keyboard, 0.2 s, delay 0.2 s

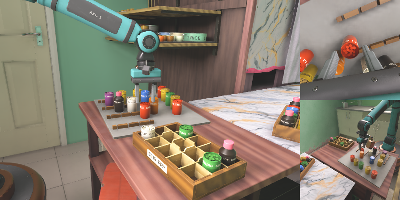R -13 261 822, 0 100 0, -97 0 -25, 53. Camera 347, 1 31 95, 100 -2 0

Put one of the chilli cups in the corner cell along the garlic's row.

> f2 x16
